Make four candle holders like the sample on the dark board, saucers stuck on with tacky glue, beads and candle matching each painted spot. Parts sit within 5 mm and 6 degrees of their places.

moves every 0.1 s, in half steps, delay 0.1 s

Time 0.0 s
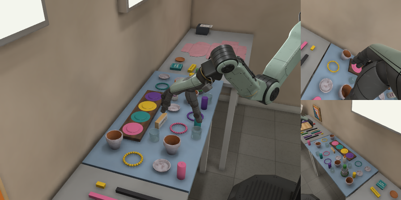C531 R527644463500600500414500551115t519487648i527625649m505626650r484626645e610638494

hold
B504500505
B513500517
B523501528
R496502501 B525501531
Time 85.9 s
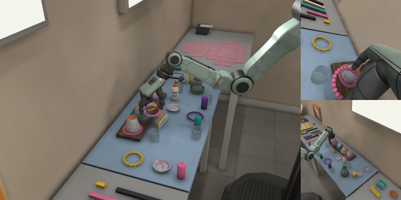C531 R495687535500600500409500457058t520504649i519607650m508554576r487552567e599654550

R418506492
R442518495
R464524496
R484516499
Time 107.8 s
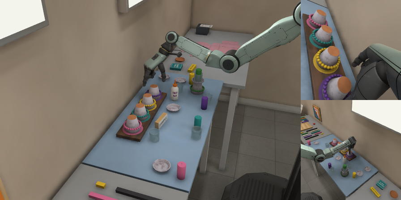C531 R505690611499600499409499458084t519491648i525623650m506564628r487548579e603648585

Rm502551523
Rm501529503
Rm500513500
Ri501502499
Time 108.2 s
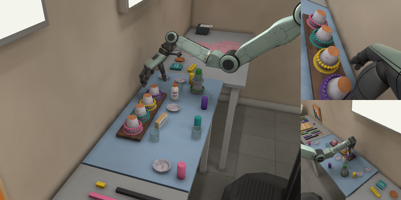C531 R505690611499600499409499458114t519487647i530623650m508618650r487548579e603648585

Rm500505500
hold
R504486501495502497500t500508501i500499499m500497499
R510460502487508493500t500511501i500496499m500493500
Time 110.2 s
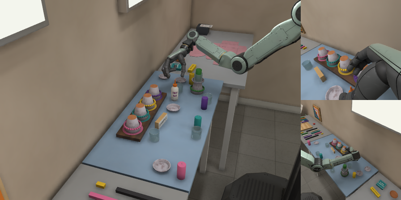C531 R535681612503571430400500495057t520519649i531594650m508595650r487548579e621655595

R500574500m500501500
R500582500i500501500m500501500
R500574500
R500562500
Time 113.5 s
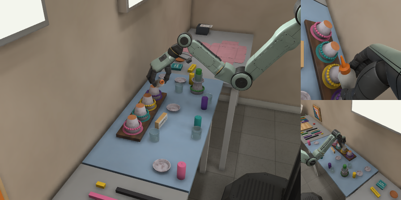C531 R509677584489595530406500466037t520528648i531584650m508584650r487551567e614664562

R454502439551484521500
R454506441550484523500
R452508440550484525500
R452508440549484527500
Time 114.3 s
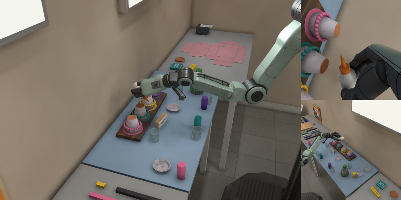C531 R485677559450539578416500446037t520528648i531584650m508584650r487551567e622669543

R462510457530488521500
R465510464524490520500
R466508468521490517500
R468506468519492514500
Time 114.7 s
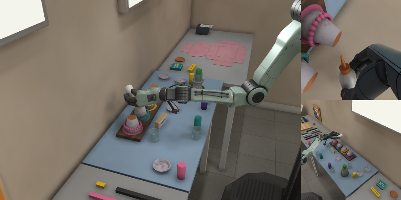C531 R476678549440513579421500439037t520528648i531584650m508584650r487551567e619667539

R471506471516494512500
R473504474514494511500
R478502477512494509500
R483502482509496506500
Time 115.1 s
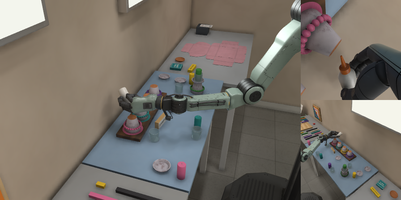C531 R471678544436501577423500436037t520528648i531584650m508584650r487551567e614664537

R490500490
hold
hold
hold
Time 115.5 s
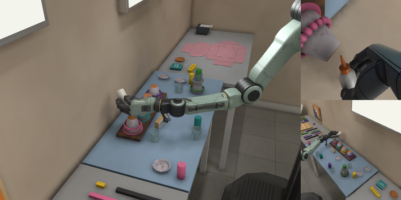C531 R469678542436499577423500436037t520528648i531584650m508584650r487551567e613663536

hold
hold
R502496502
hold
hold
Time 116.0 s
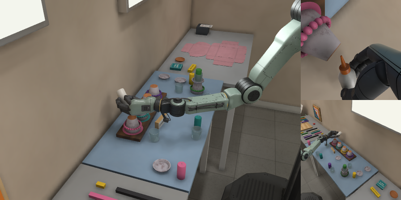C531 R469678543436499577423500436037t520528648i531584650m508584650r487551567e613663536

R500500500
hold
R500504500
R500512500
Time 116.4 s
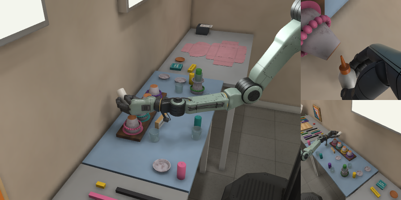C531 R469679543436499577423500436037t520528648i531584650m508584650r487551567e613663536

R502518500502498502500
R502516500
R502512500500500500500
R500504500
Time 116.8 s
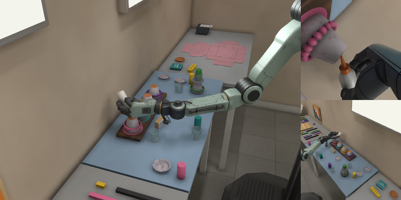C531 R469682543435498576424500435037t520528648i531584650m508584650r487551567e613663536

hold
hold
R506484518500504500500
R516472540500510500500
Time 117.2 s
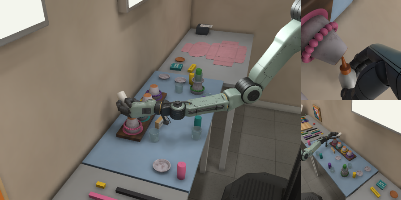C531 R470681544436498577423500436037t520528648i531584650m508584650r487551567e613664537

R529478572500520500500
R540494597500528500500
R538502598500528500500
R533506583500524500500
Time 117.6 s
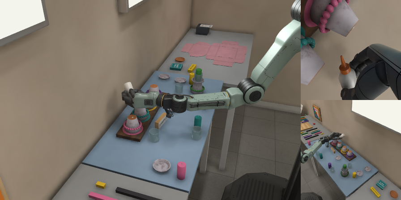C531 R478678564451499587413500451037t520528648i531584650m508584650r487551567e617666541

R521514552502516500500
R509522523
R505516507
R502504500500502500500
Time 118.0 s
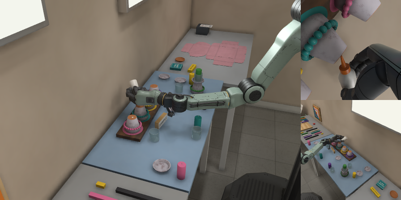C531 R481682571457498590410500457037t520528648i531584650m508584650r487551567e618667542

hold
hold
R500500500
hold
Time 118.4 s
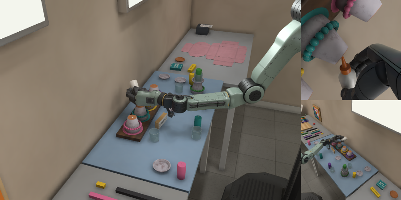C531 R481682571458498591409500458037t520528648i531584650m508584650r487551567e618667542

R504494511
R512484531500504500500
R523484556500508500500
R533492583500512502500
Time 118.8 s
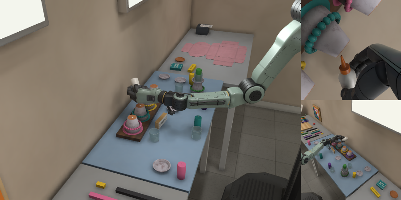C531 R485680580461498592408500461037t520528648i531584650m508584650r487551567e620668544

R535498592500514502500
R531500583500512500500
R524506560500510500500
R513514534
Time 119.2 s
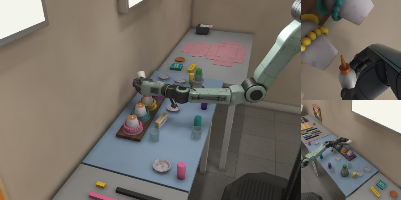C531 R491681597469498595405499469037t520528648i531584650m508584650r487551567e623669549

R505514513
hold
R502500500
hold
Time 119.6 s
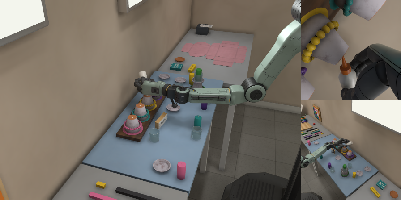C531 R492682598469498595405499469037t520528648i531584650m508584650r487551567e624670549

hold
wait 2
R498500498
hold
hold
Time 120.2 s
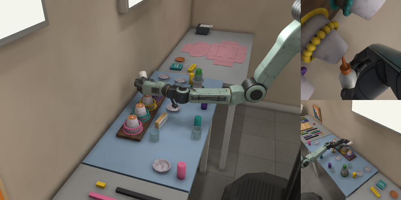C531 R492682597469498595405499469037t520528648i531584650m508584650r487551567e624670549

hold
R510490521500504500500
R519482545500506500500
R529488574500510500500
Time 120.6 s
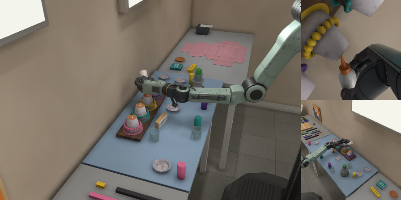C531 R494680604472498596404500472037t520528648i531584650m508584650r487551567e625670550

R537496592500514500500
R536500590500514500500
R529502574502512500500
R518508547
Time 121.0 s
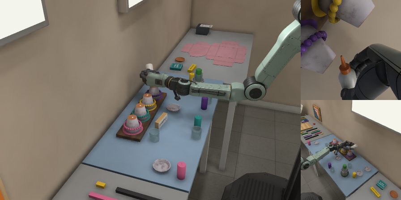C531 R501680621481498598402500481037t520528648i531584650m508584650r487551567e626670555

R509514523500502500500
R505510507
hold
R500500498t499506499i500496499
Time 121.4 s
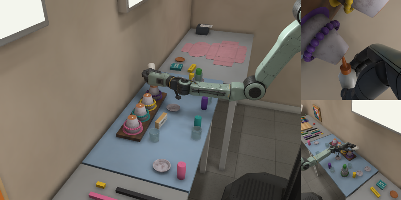C531 R503682624482498598402500482037t520528648i531584650m508584650r487551567e627671556

hold
hold
R504490499496502499500
R511482496490502498500
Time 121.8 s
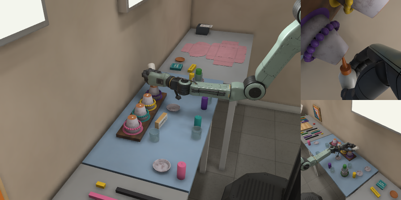C531 R503682624483499598402500483037t519528649i531583650m508584650r487551567e627671555

R518486494482500496500
R523492491476502497500
R523494491472502496500
R523494491470502496500
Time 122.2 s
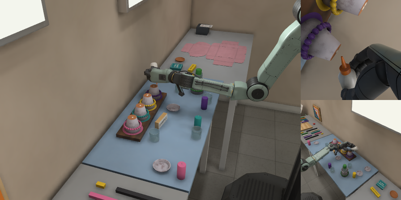C531 R508680622484517597401500483037t519528649i531583650m508584650r487551567e631672555

R524496491466502495500
R526496491462502494500
R528494492458504495500
R531496490450504493500
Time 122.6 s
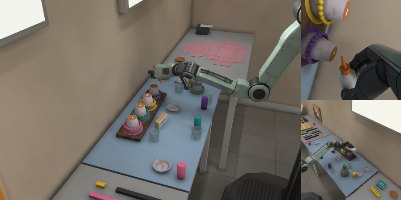C531 R514680620486544589401500485037t519528649i531583650m508584650r487551567e632672556

R531498490444504492500
R530500494444504494500
R529500496444504494500
R529502496442504494500
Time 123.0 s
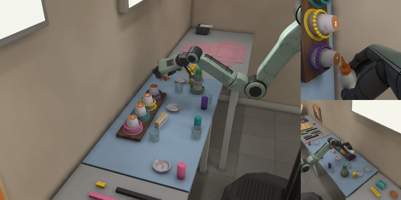C531 R521682617491577563401499487037t519528649i531583650m508584650r487551567e629671561

R529506498442504494500
R527510500442504494500t501507499
R526516502442506492500
R524518503442506494500
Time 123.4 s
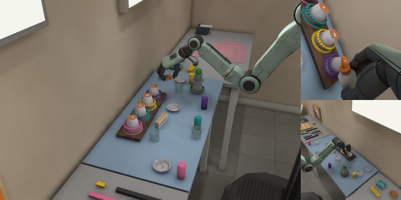C531 R527685614496597525401499489037t519528649i531583650m508584650r487551567e625668570

R524522503442504494500
R524526503442504494500
R520530504442504495500
R517536506444504496500
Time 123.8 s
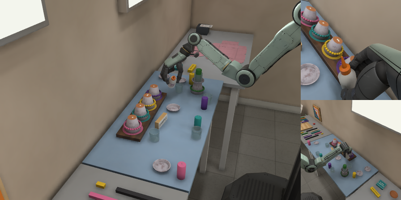C531 R532691613501598481400499491037t519528649i531583650m508584650r487551567e625664580

R513540505444504496500
R511544505447504497500
R507542506453504498500
R505536505464502498500
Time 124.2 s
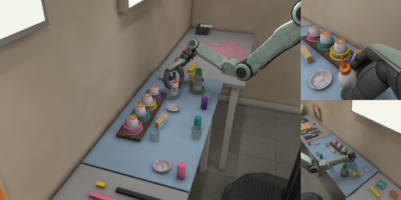C531 R535701612502580440400499494037t519528649i531583650m508584650r487551567e624660589

R503528503476502499500
R502516500488502499500
hold
R500500500500500500500
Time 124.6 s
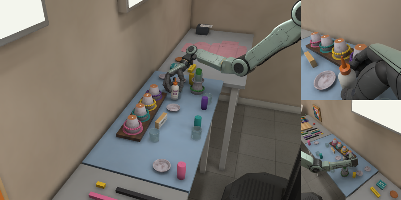C531 R535704612502575434400499495037t519528649i531583650m508584650r487551567e622657593

hold
hold
R498512502
R498522500500500498500
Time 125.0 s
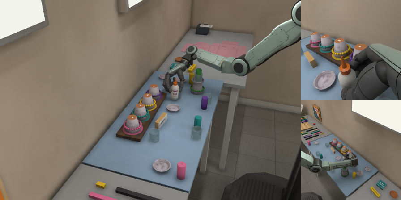C531 R535705612502575434400499495037t519528649i531583650m508584650r487551567e622657593

R500514500
hold
hold
hold
R500502500t500503499i500498499m500498499
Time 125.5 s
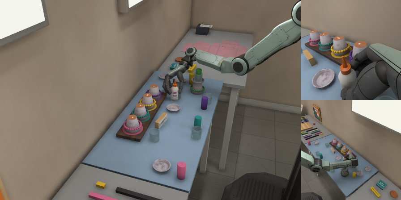C531 R535706612503575434400500495039t520526649i531584650m508584650r487551567e622657593

Rt500499500i500499500m500499500
Ri500501500m500501500
hold
Rt500499500i500501500m500502500
Ri500502500m500502500
Rt500495500i500505500m500505500r500500501
Rt500492500i500508500m500508500r500498506
Ri499508500m500508500
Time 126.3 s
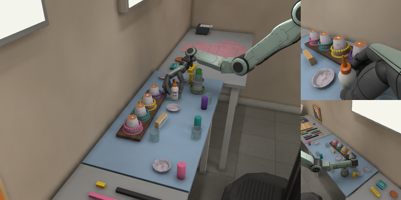C531 R535707612503575434400500495045t520524649i531588650m509588650r487551568e622657593

Rr500499506
Rr500499506
Rr500499506
R500482500
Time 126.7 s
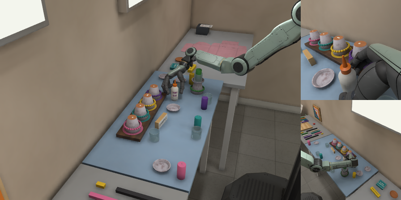C531 R535707612503575434400500495057t520518649i531594650m509595650r487549576e622657593

R500450500
R499424512502504498500r500500501
R496414536508510500500
R491432568516518499500
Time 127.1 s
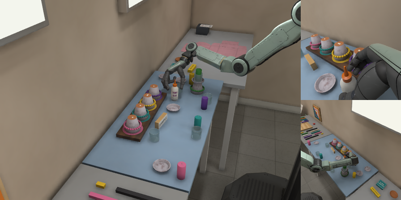C531 R534694614501576435400500498058t520518649i530594650m509595650r487548579e622657594

R485466599525526497500
R483490617529534496500
R482496621534538493500
R480498619539542490500
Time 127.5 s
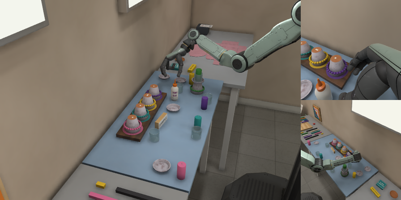C531 R531688638491587452402501520058t520518649i530594650m509595650r487548580e621653599

R480498619539542488500
R478508618538542486500
R476520618536540483500
R480538600532536483500
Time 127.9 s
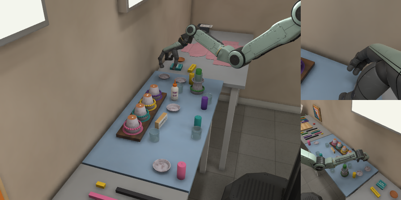C531 R526689665490598481413501550058t520518649i530594650m509595650r487548580e616647603

R484558572526528485500
R487572550519522486500
R494574527514514491500
R496568507
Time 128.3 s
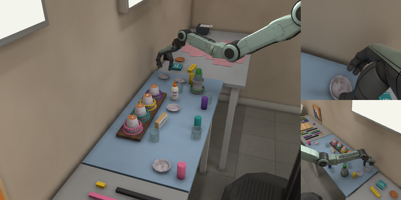C531 R523702682499600498425501566058t520518649i530594650m509595650r487548580e609640605

R498544498
hold
R501504496
hold
